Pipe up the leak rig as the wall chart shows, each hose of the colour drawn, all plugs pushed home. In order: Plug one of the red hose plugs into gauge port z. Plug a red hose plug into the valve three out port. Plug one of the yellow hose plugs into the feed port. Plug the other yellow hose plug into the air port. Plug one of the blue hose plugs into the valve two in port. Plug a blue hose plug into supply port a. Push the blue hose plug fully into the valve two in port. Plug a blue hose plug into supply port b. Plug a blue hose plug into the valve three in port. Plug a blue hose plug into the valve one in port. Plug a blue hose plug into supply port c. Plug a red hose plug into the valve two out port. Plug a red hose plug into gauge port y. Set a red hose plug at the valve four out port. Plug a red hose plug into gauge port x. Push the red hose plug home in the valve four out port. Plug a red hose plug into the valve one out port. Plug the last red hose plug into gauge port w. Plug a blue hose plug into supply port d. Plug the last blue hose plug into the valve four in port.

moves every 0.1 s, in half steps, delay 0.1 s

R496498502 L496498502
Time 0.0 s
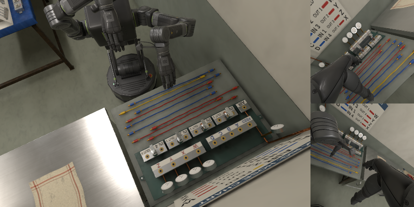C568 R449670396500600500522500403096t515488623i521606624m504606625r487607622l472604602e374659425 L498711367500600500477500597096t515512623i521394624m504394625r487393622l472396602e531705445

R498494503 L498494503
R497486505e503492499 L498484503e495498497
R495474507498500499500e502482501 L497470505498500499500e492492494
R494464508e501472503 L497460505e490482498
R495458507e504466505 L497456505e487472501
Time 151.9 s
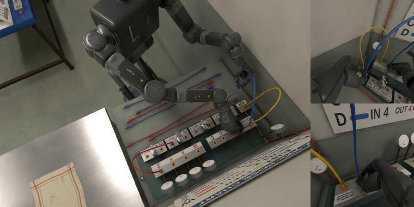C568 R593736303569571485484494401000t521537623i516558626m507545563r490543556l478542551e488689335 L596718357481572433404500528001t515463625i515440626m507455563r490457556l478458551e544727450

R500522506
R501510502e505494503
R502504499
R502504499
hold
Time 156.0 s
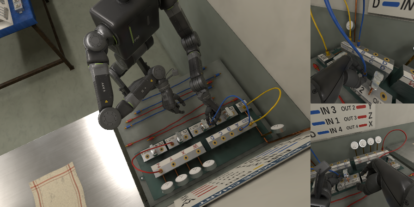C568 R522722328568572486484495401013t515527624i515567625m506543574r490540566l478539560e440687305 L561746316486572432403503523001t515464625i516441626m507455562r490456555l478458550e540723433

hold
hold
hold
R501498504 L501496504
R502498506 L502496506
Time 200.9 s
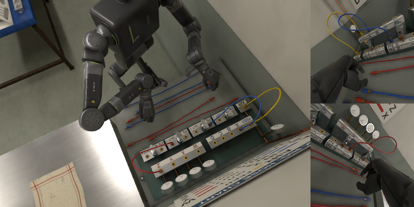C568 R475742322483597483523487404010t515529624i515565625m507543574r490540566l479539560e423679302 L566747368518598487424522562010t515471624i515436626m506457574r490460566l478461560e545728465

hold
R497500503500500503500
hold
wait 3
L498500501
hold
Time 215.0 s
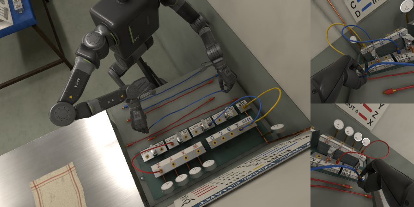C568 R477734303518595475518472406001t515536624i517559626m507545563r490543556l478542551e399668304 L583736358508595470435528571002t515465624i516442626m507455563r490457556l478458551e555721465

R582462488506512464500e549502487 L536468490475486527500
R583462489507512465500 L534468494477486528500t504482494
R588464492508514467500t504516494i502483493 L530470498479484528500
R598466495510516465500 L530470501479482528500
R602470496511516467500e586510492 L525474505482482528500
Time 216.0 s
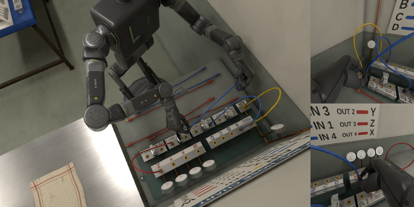C568 R529717300563575478480489403001t516535624i516559625m507545563r490543556l478542551e435671301 L597722355479575437409509540002t515465624i516442626m507455563r490457556l478458551e554721461

R608484518505512490500t504529487i505472486e606506528 L498486507498488513500
R606490519505508496500t504532484i504469483e608500536 L492486507501490507500
R608496515503506500500t506535482i507466481e604504545 L490488506503490503500
R607504508501506502500e601506553 L491492505503492500500
R603520494500504500500e591512556
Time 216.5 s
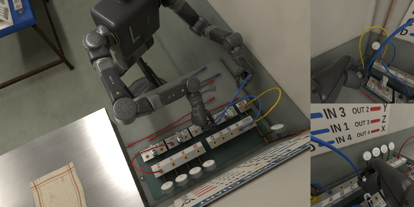C568 R558714303566572476470496405000t515536624i516558625m507545563r490543556l478542551e463673309 L597719356480571433404500530002t515465624i516442626m507455563r490457556l478458551e553722460

R592534481e578518557 L496498501
R571540478 L496496501500500500500
R547538484
R526538488
R513534491
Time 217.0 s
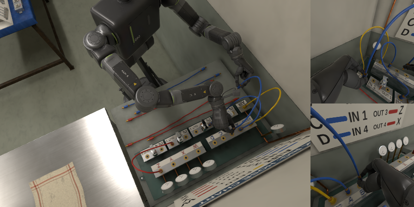C568 R581724300565572475468496405000t516536624i516558625m507545563r490543556l478542551e482678324 L597718357481572433404500528002t516465624i516442626m507455563r490457556l478458551e553722460

R503522495
R499510498500500500500t504528487i506472486m500500499
Rt503521492i504479491m500501498r500501499l500501499
R497498500t502516495i503484494m500501499
hold
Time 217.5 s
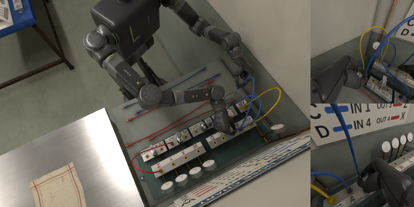C568 R583728299565572475468496405001t516536624i516558625m507545562r490543555l478542550e483680326 L597718357481572433404500528002t516465624i516442626m507455563r490457556l478458551e553722460

Rt502517494l500500501
hold
hold
R496496498 L497496500
R495496497 L496496498
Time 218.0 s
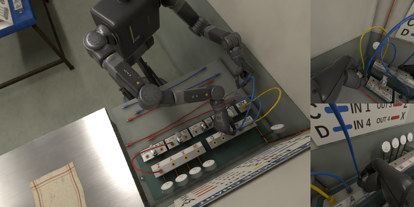C568 R582728299565572475468496405002t516535624i516559625m507546562r490544555l477543551e483680326 L597718357481572433404500528002t516465624i516442626m507455563r490457556l478458551e553722460

hold
Lt501482493
hold
hold
R496506501502500499500
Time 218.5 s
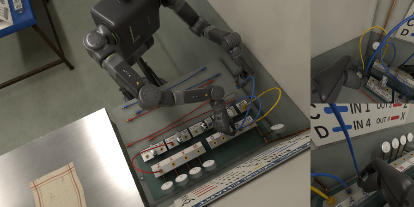C568 R582728298565572475468496405002t516535624i516559625m507546562r490544555l477543551e483680325 L596718356481572433404500528002t515465624i516442626m507455563r490457556l478458551e553722459

R496512501504500499500
R497512500
R498506501
R498506501
R498506501
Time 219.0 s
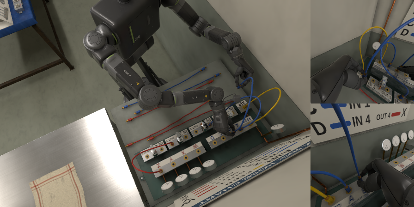C568 R582730299565572476468498405002t516535624i516559625m507546562r490544555l477543551e482681326 L596718356481572433404500528002t515465624i516442626m507455563r490457556l478458551e553722459

R496508501
R496508501
R497510500
R498512501t502520492i503480491m500499501r500500501l501499500
Rt503524490i504476489
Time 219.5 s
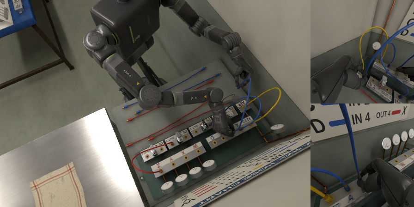C568 R582732299565572476468498405002t516536624i517559625m507546562r490544555l478542551e483683326 L596718357481572433404500528002t515465624i516442626m507455563r490457556l478458551e553722459

Rt503527488i505473487
Rt503530486i506470485
Rt503533483i507467482
Rt503535482i507466481
hold
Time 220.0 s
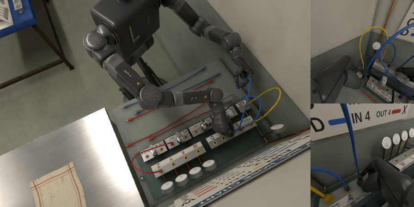C568 R582733298565572476468498405000t517536624i516558625m507545563r490544556l478542551e483683327 L596718356481572433404500528002t515465624i516442626m507455563r490457556l478458551e553722459

hold
hold
R498502501498500501500t504536481i507464479
R500502503494500502500t504537480i508463478
R500508506t504537479
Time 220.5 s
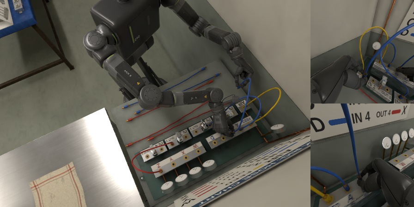C568 R582733299565572475468497405000t516537624i516558625m507545563r490544556l478542551e483683327 L596718356481572433404500528002t515465624i516442626m507455563r490457556l478458551e553722459

R497516505i508462477
R497524505e504504507
R497530505
R498534507
R498536507503500503500
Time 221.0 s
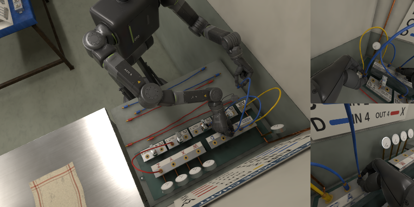C568 R582734299565571473467494406000t518539623i516560625m507545563r490544556l478542551e484683328 L596718357481572433404500528002t515465624i516442626m507455563r490457556l478458551e553722459

R498532507
R498526507
R498514504
R500504500
R499504498
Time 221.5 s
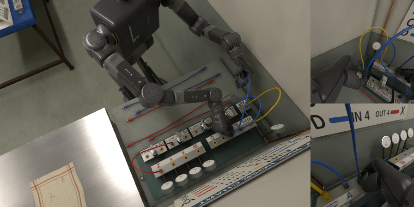C568 R582736299565571473467494406000t520540622i516561626m507545563r490544556l478542551e484684329 L596718357481572433404500528002t515465624i516442626m507455563r490457556l478458551e553722459

hold
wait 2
R497504500t502532483i508461479
R497502500t500517493i503480492
R498498501t500500499i500501500
R498496501t500499500
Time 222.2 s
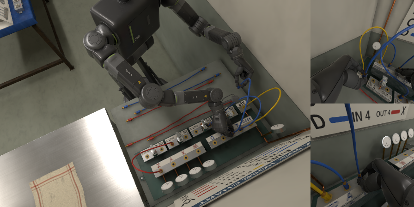C568 R582735299564572473467494406000t519539623i515561626m507545563r490544556l478542551e484684328 L596718356481572433404500528002t515465624i516442626m507455563r490457556l478458551e553722459

R496496501t500499500i500501500
R487488503t500499500i500501500
R478476508t500498500i500502500
R462458514t499492500i500505499m500500502r500500503l500499501
R449444520t498492501i500502499m500499507r500498506l501498505 L490496498
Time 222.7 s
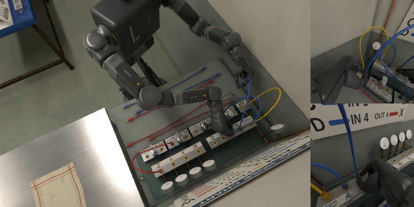C568 R580732300564572474467495406004t519536623i515565626m507545563r490544556l478542551e482683326 L597718356481572433404500528002t515465624i516442626m507455563r490457556l478458551e553722459

R440446522t497493501m499500506r500496505l500499504e457472456 L470496484
R434454525i500499500m499500506r500498505l500499503e458474460 L444496469500498500500
R423456530m500500502r500500502l500500502e448476458 L421494454
R408458531m500500502r500500502e445484460 L409494446
R399472526m500500502r500500502l501500502e434488460 L402492442500498497500e468512448
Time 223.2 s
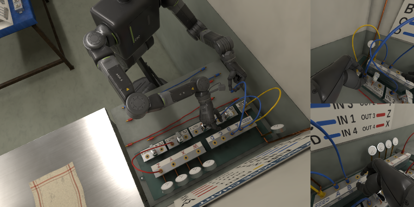C568 R563720307565572474468495406013t516528624i515567625m506544570r490541563l478540556e471677315 L585718349481572433404500527002t515465624i516442626m507455563r490457556l478458551e549724455

R394492518502502499500e429498463 L404492443e486498456
R393514508m500500502r500500502l500500502e424508467 L405492445500498500500e508480464
R395532503503502500500m500500502l500500502 L406494446500498500500t502480492i503518493e521470463
R399542500503502500500e413542482 L407496448500498500500e519468455
R400546497503504500500e401566493 L407496448500498500500t503476491i504522491e494480444
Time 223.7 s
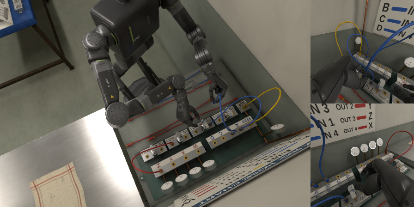C568 R535722310565572474466496406013t516528624i515567625m506544573r490541566l479540559e451677305 L560716334484572432403501525001t515465624i516442626m507455563r490457556l478458551e548722443

R398546495503504500500m500500501e393572502 L406494446t503478492i504521492e467490434
R400544497e392558509 L406494443500498500500t502483494i503517494e453496430
R398546498502502499500e390546513 L409500441i501518493e451492428
R401544498503504497500e389536519 L417508434t503484494i499519492e471474433
R412538496e402520521 L439526429e493454440
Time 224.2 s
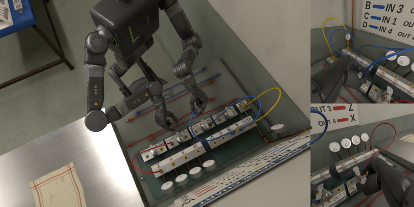C568 R506735308565572474464499407013t516528624i515567625m506544574r490541566l479540559e418694306 L534717316485572432403501523001t515464624i516441626m507455563r490457556l478458551e539717423

R426534497 L459544425t504481493i503520492e501446443
R453520501 L478560437500500500500t504477491i504523490e502456456
R479508503 L489568457t504474489i505526488e501468470
R494502502 L495574475t505471486i506530485e503476482
L497572487t505468484i505533482e502482487
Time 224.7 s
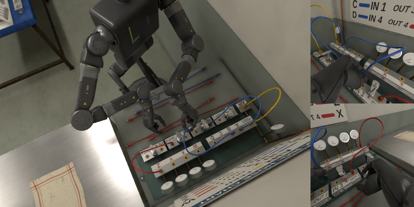C568 R495740307565572474463500407013t516528624i515567625m506544574r490541566l479540559e407693308 L528732301486572432403502523001t515464624i517442626m507455562r490457556l478458551e540707413

L499568493t506465482i507536480e498488489
L499556496e495492488
R498498501500502500500 L499534498e496496493
L498514501t505468484i507533483e496500495
L500502503t504475489i505526488m500499499r500500499e496500498
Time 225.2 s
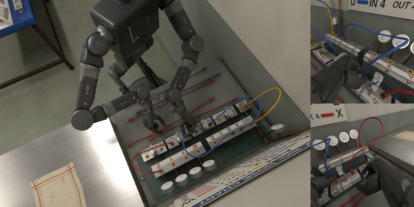C568 R495741307564572474462500407013t516528624i515567625m506544574r490541566l479540559e407693308 L527745299485572432403502523000t516464624i516442626m507455562r490457556l478458551e539705411

R501496504 Lt503483494i503518493r500499499l500500499e496500498
Lt503484494r500500499
Ll501500500
Li503518493m500501501
hold
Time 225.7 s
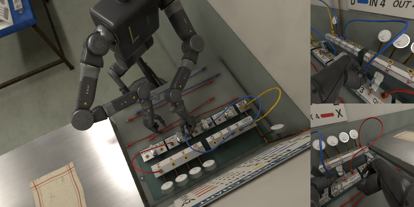C568 R495741307564572474462500407013t516528624i515567625m506544574r490541566l479540559e407693309 L527745299485572432403502523002t517465624i516442626m507454562r490457555l478458550e539705411

R501498504 L501496504
R502498506 L502496506
hold
hold
Lt500483494r500500501
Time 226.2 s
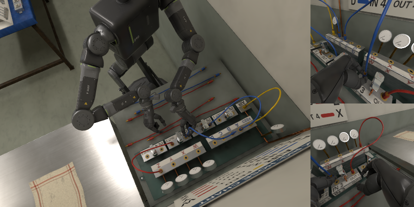C568 R496741307564572474462500407013t516528624i515567625m506544574r490541566l479540559e408694309 L528745300485572432403502523001t517465624i516442626m507455562r490457555l478458550e539705411

hold
hold
L500498503
hold
hold
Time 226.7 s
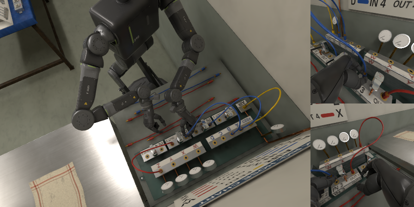C568 R496741307564572474462500407013t516528624i515567625m506544574r490541566l479540559e408694309 L528745300485572432403502523001t516465624i516442626m507455562r490457556l478458551e539705411

hold
hold
hold
hold
hold
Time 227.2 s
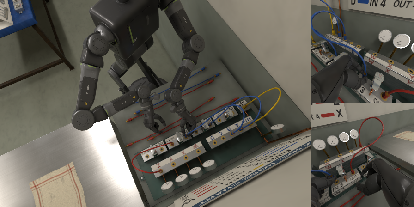C568 R496741307564572474462500407013t516528624i515567625m506544574r490541566l479540559e408694309 L528745300485572432403502523001t516465624i516442626m507455562r490457556l478458551e539705411

hold
hold
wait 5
L498500504498500494500
L498504504495500488500t499483494
L497508505497500487500
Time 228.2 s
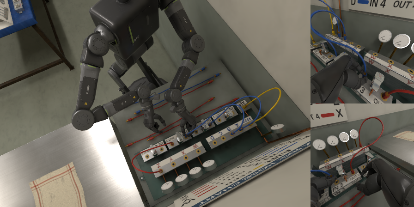C568 R496741307564572474462500407013t516528624i515567625m506544574r490541566l479540559e408694309 L528745300486572432403503523001t516465624i516442626m507455562r490457556l478458551e539706411

L498506504497500487500
L500504503
hold
L501500504
hold
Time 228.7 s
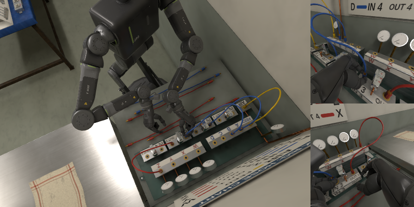C568 R496741307564572474462500407013t516528624i515567625m506544574r490541566l479540559e408694309 L528747300492571430403512523001t515465624i516442626m507455562r490457556l478458551e538707411

L500502503
L500506503
L500508503
L500508503
L498510501
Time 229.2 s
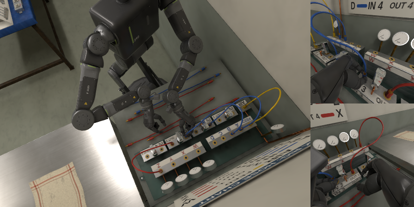C568 R496741307564572474462500407013t516528624i515567625m506544574r490541566l479540559e408694309 L528749300492571430403512523001t515465624i516442626m507455562r490457556l478458551e537708412

L498512501t501479492i504522491
Lt501476490i505526488
L501508502t501473488i505529486
Lt502470485i505532483
L501504502t502467483i506535480
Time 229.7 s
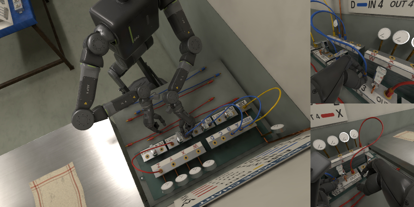C568 R496741308564572473462500407013t516528624i515567625m506544574r490541566l479540559e408694309 L527750300492571430403512523001t516464624i517442626m507455562r490457556l478458551e536708412

Lt503466482i507536479
Li507537479
hold
hold
hold
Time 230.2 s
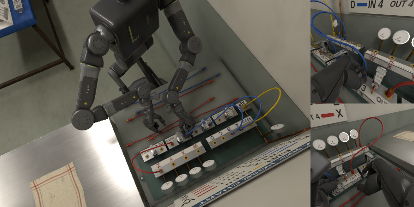C568 R496741308564572473462500407013t516528624i515567625m506544574r490541566l479540559e408694309 L528750300492571430403512523000t516463623i516442626m507455562r490457556l478458551e536708412

L500510503501498502500t503464480i508539476
L500518503503498503500i508540476e495500497
L498526504503500503500e495502497
L498530504
L497534505
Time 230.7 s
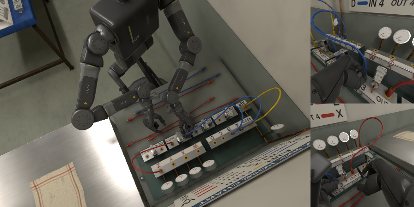C568 R495740308564572473462500407013t516528624i515567625m506544574r490541566l479540559e408694309 L527751300492571430403511523000t517462623i517440626m507455563r490457556l478458551e536708411

L497534505t504465481i508541475
L497530505
hold
L503514503
L506504500
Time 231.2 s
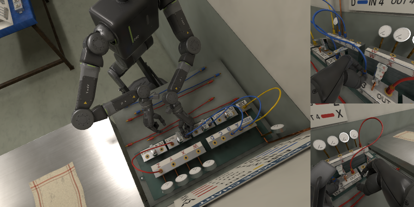C568 R495740308565572473462500407013t516528624i515567625m506544574r490541566l479540559e408694309 L527753300492571430403511523000t519458622i516437627m507455563r490457556l478458551e535709411

L507502499
hold
hold
Rt499501500i499498500 L506502500t502475488i506535484
Rt500506499i501494499m500500499 L504498502t501491497i502513497
Rt499500500i500499500m499500500 L504496502t500501500i500499500
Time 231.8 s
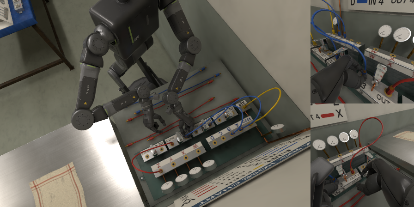C568 R495740308564572473462500407012t516528624i515566625m506544574r490541566l479540559e408694309 L527753300491571431403510523000t518459622i516438626m507455563r490457556l478458551e536709411

Rt500507499i501492498m500500499r500500499 L503496503i500498500
Rt501516496i502484495m500500497r500500497l500500498 L505488512t500501499i499498499
Rt500501500i500499500m500500501r499500500l500499500 L505478522t500501499i499498499
Rt500493502i499509503r500500501 L507460539t499505500i499495500m500500502r500501501l500501501e538492523
R501496504500498503500i498511503m500500502r500500502 L506444553t499508502i500497500r500500503l501503503e550488531
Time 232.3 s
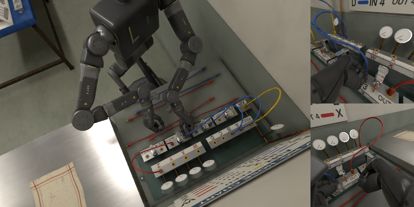C568 R496741307564572474462500407000t516539622i517553622m506544572r490540564l478539558e408694309 L528751302491572431403510523002t518463622i515436626m507455563r490457556l478458551e538709413

R501496507498494510500 L507440557t498508502m500501507r500501504l500501504e548490535
R501496510496490517500 L507442557i500501499m500501504r500503505l501502504e543492534
R500496513494484526500i500501500 L506440566m499501507r500502506l500501505e545488537
R500496516492482531500 L504436578t499502500m499500505e549488545
R502496517492480533500 L500442589i500501500m500500505r500499503l500499503e546490550
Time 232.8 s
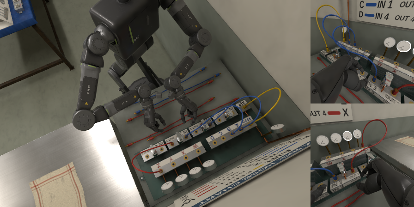C568 R496741309557578476469493405010t515529625i515564625m506544574r490540566l478539559e409693308 L530736316491572431403510522012t516471624i515433625m507457569r490460562l479461556e551706422

R503496519492480533500 L499452593r500500502l501500502e540494553
R503496519493480532500 L496462590e532498549
R502498517493480532500 L494472579e525500544
R503498516492480533500 L495482552
R503498516492482533500 L497490524
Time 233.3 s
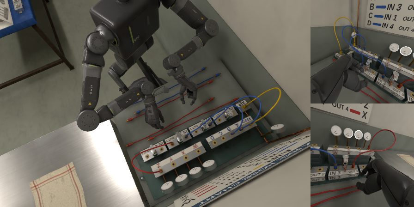C568 R495741313536591479491481402010t515529625i515564625m506544574r490540566l478539559e415692306 L529725339491572431403510522013t515473624i515434625m507457574r490460566l479461560e560705436

R503498516491482532500 L499496508
R503498519492480533500
R504498520493480532500
R504498520494482529500
R503498513496488520500
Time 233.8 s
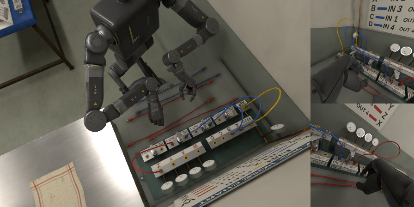C568 R495741317512596476515474405010t515529625i515564625m506544574r490540566l478539559e423692305 L529724341491572431403510523013t515473624i515434625m507457574r490460566l479461560e561704437

hold
R500498503498500501500
hold
hold
hold
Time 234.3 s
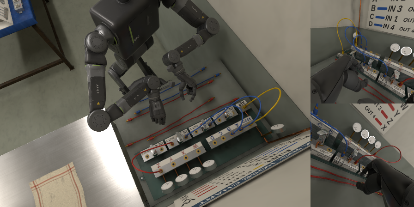C568 R495741318505596474522474406010t515529625i515564625m506544574r490540566l478539559e427692305 L529724341491572431403510523013t515473624i515434625m507457574r490460566l479461560e561704437

Re488520508
Re476546521
Re471562530
Re472562535
Re474562538
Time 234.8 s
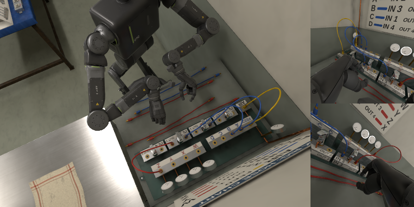C568 R495741318505597475522474406010t515529625i515564625m506544574r490540566l478539559e423699309 L529724341491572431403510523013t515473624i515434625m507457574r490460566l479461560e561704437

Re477562544 L500498503
Re479564550
Re482562553
Re484562558
Re490562564
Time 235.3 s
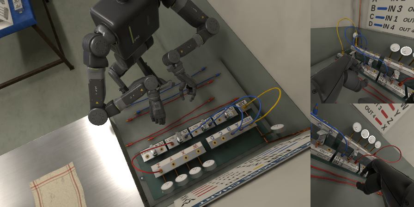C568 R495741318505597475522474406010t515529625i515564625m506544574r490540566l478539559e417716321 L529724341491572431403510523013t515473624i515434625m507457574r490460566l479461560e561704437

Re492562570
Re496558575
Re499556585
Re506552590
Re511548596
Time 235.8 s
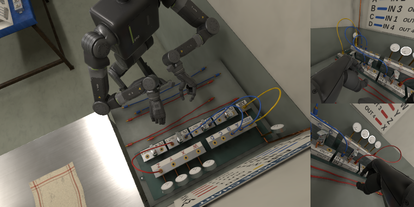C568 R495741318505597475522474406010t515529625i515564625m506544574r490540566l478539559e416731340 L529724341491572431403510523013t515473624i515434625m507457574r490460566l479461560e561704437

Re517544599
Re522536600
Re516522568
R498498501
hold
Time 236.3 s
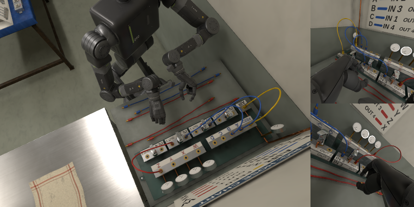C568 R495741318505596474522474406010t515529625i515564625m506544574r490540566l478539559e420741363 L529724342491572431403510523013t515473624i515434625m507457574r490460566l479461560e561705437

hold
hold
R502500511498492513500
R503502521494484526500
R504502526492480533500
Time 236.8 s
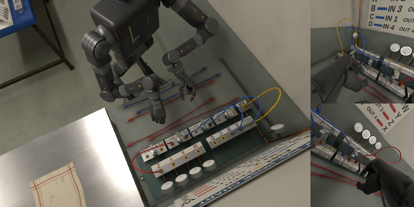C568 R495741320501596473527474407010t515529625i515564625m506544574r490540566l478539559e420741363 L529724342491572431403510523013t515473624i515434625m507457574r490460566l479461560e561704437

R504504529492480533500e517502501
R502506533493480532500e517506520
R500508537493480532500e514504517
R500510543492480533500
R499512545492482533500
